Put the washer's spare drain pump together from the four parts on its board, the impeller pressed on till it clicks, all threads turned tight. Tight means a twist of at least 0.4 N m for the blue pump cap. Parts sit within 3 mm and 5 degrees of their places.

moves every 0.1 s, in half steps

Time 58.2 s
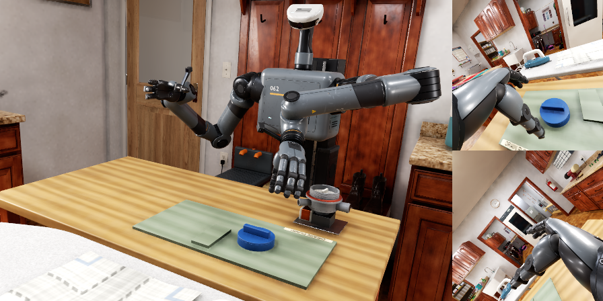C514 R454532566534496406406491467096t517487622i529606623m506607625r482607621e495595678 L534584477476591467494532594096t517513622i529394623m506393625r482393621e628518511

L458532465487520500500e476510492
L470522477491514500500
L486514489
hold
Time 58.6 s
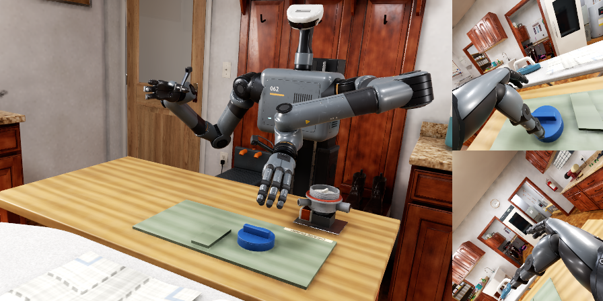C514 R454532566534496406406491467096t517487622i529606623m506607625r482607621e495595678 L527589471473589464504539592096t517513622i529394623m506393625r482393621e623520509

hold
hold
hold
L498506496504500495500
L495510496510500493500
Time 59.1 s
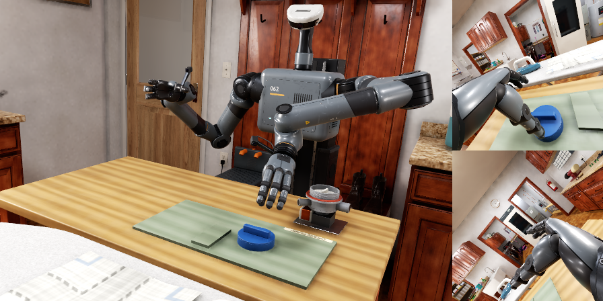C514 R454532566534496406406491467096t517487622i529606623m506607625r482607621e495595678 L527589471474590465504537593096t517513622i529394623m506393625r482393621e622520509

L493514495515500490500
L492520493520500486500
L491526491522502482500
L490532489526500480500
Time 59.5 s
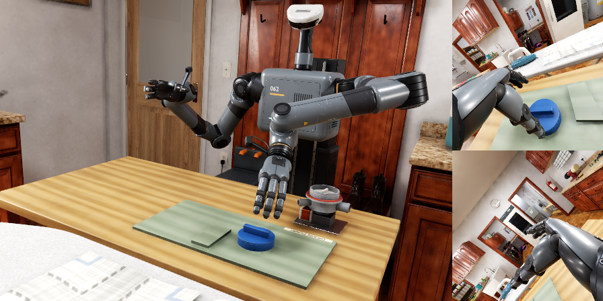C514 R454532566534496406406491467096t517487622i529606623m506607625r482607621e495595678 L525593470483596478508524597096t517513622i529394623m506393625r482393621e619521509

L488538490526500480500
L489542492525500483500
L492548493520500486500
L495548496513500491500
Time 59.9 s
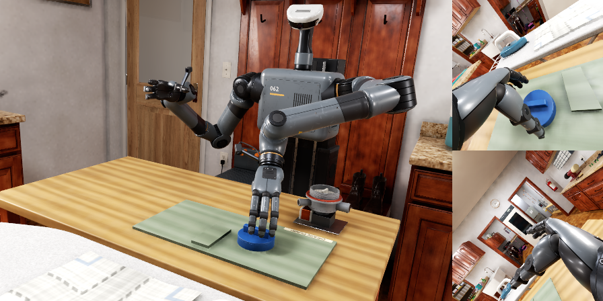C514 R454532566534496406406491467096t517487622i529606623m506607625r482607621e495595678 L524602469497600496509505599096t517513622i529394623m506393625r482393621e611525508

L498538496508500494500
L499526498
L500522500502500499500
L502520499
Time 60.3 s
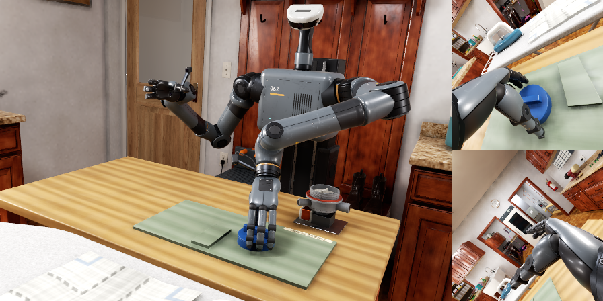C514 R454532566534496406406491467096t517487622i529606623m506607625r482607621e495595678 L523609469500600500509500600096t517513622i529394623m506393625r482393621e608528507

L500512500
hold
hold
L498502501t500498501i499508502m500503500r500503500
L497502499500502500500t500496502i499510502m500505500r500505500
